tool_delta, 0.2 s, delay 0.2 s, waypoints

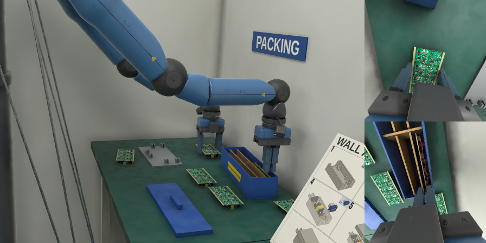R 278 418 1202, 1 100 0, 98 -1 20, 8. L 127 488 1571, 0 100 1, -97 0 -25, 60. Base. Camera 511, 1 24 97, 100 -5 0

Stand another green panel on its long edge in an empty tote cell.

R564489412500500499516 L509498467530477485496 B500500500
